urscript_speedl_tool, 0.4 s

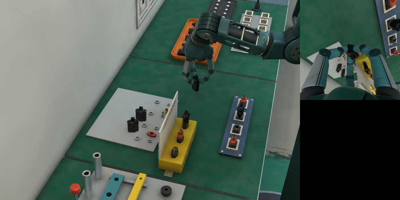R 148 860 1218, -1 100 -1, 24 0 -97, 19, tips 0 -16 152, 17 10 153, -16 9 153. Base. Camera 979, 0 62 79, 100 0 0

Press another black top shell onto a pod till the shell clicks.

speedl(in_tool([0.200, 0.039, 0.007, 0.00, -0.01, 0.70]), a=5)
rq_move(247)
set_thumb([0.000, 0.000, 0.000])
set_index([-0.002, 0.000, 0.001])
set_middle([0.000, 0.000, -0.002])
set_base([0.000, 0.000, 0.000])
